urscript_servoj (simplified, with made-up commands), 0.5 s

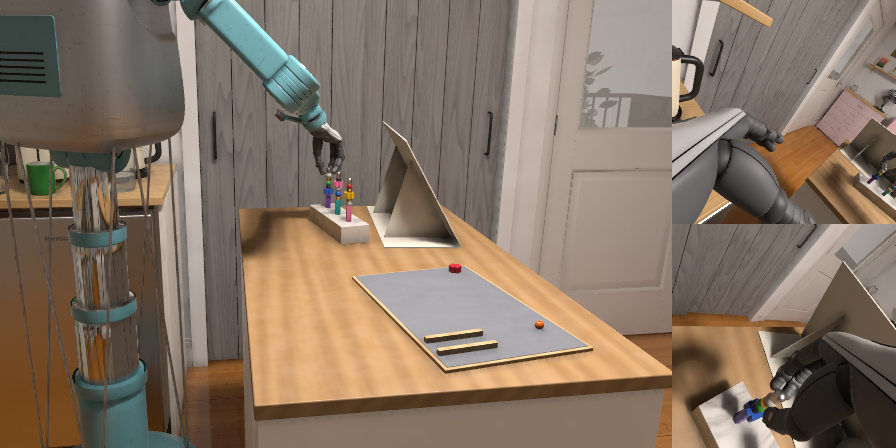R joints 10 46 -25 96 14 -63 59, 444 -403 155, -1 -1 -100, 88 -47 0, 18, tips 15 30 124, 24 64 125, 7 63 125. L joints -19 29 20 111 96 -67 11, 325 252 299, -8 -93 -37, -99 4 12, 96, tips 15 12 123, 21 -106 124, 4 -106 125. Torso joints 586. Base. Camera -1132 -957 463, 91 31 -27, 32 -95 2
right: servoj([0.1661, 0.8008, -0.4415, 1.6724, 0.2451, -1.1048, 1.0234])
right: rq_move(206)
right: set_thumb([0.015, 0.030, 0.124])
right: set_index([0.024, 0.064, 0.125])
right: set_middle([0.007, 0.063, 0.125])
left: servoj([-0.3336, 0.5067, 0.3503, 1.9291, 1.6721, -1.1763, 0.2002])
left: rq_move(0)
left: set_thumb([0.015, 0.012, 0.123])
left: set_index([0.021, -0.106, 0.124])
left: set_middle([0.004, -0.106, 0.125])
set_torso([0.586])
set_base([0.000, 0.000, 0.0000])

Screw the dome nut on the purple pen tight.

right: servoj([0.1588, 0.8511, -0.4489, 1.6637, 0.3313, -1.0042, 0.9215])
right: set_thumb([0.014, 0.030, 0.124])
right: set_index([0.024, 0.063, 0.125])
left: servoj([-0.3338, 0.5072, 0.3498, 1.9305, 1.6704, -1.1757, 0.2016])
